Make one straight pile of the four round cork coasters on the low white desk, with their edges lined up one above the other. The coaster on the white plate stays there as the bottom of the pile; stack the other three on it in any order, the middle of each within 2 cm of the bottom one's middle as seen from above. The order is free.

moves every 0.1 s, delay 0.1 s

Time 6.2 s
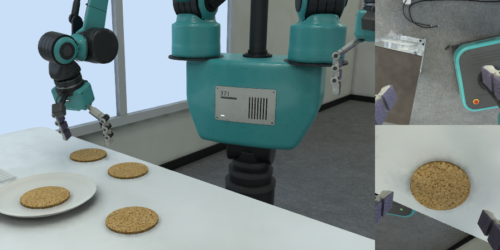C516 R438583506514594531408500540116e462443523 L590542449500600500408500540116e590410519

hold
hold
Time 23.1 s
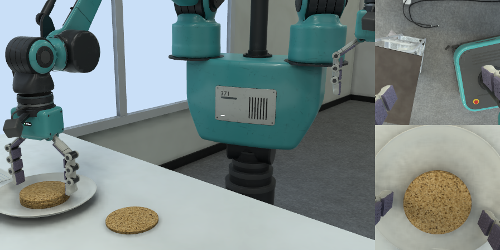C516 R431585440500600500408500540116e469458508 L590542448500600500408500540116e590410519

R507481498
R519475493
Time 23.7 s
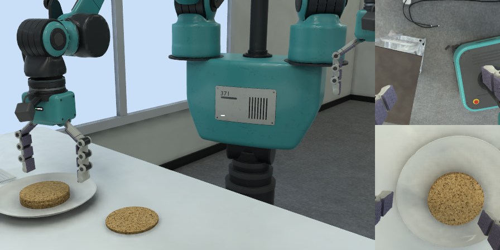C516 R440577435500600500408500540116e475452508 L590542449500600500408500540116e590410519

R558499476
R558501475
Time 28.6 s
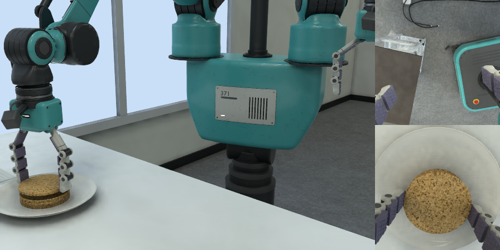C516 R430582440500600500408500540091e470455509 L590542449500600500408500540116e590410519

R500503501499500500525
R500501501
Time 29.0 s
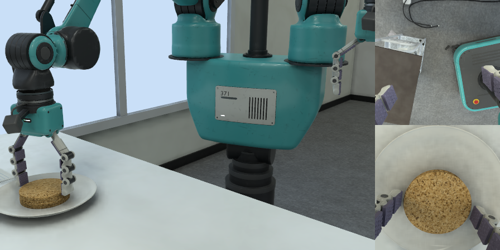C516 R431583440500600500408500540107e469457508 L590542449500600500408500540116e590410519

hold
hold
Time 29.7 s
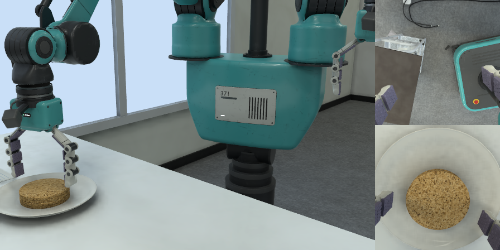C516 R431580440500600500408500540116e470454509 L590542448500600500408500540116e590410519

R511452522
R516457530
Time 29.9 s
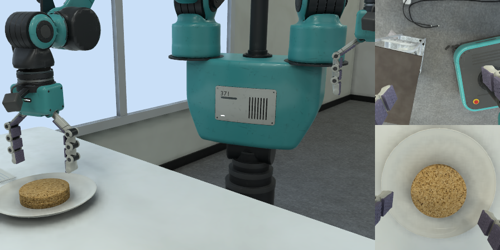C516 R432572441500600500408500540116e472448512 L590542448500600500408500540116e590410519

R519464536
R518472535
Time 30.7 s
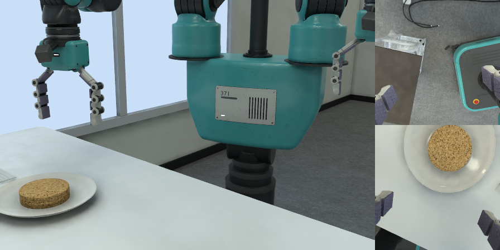C516 R441556457500600499408500540116e479429526 L590542449500600500408500540116e590410519

hold
hold
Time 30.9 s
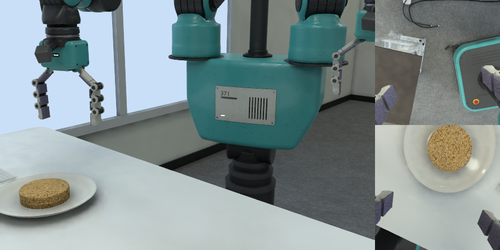C516 R441556457500600500408500540116e479430526 L590542448500600500408500540116e590410519

hold
hold
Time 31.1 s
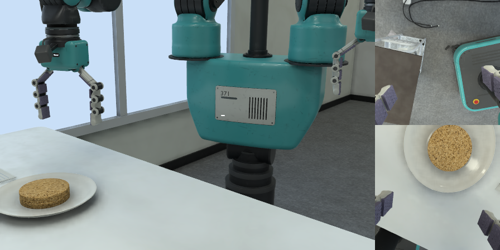C516 R441556457500600500408500540116e479430526 L590542448500600500408500540116e590410519

hold
hold
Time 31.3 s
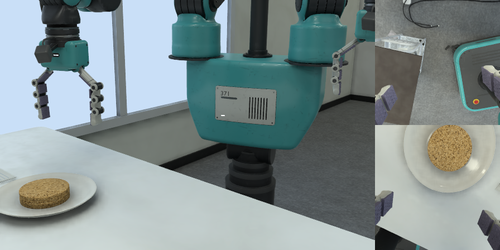C516 R440556457500600500408500540116e479430526 L590542448500600500408500540116e590410519

hold
hold
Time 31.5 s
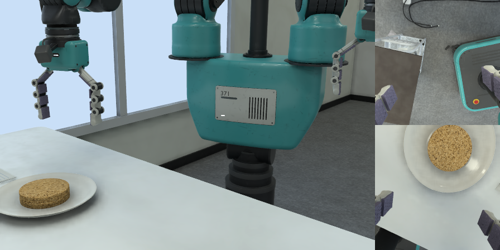C516 R440556457500600500408500540116e479430526 L590542448500600500408500540116e590410519

done
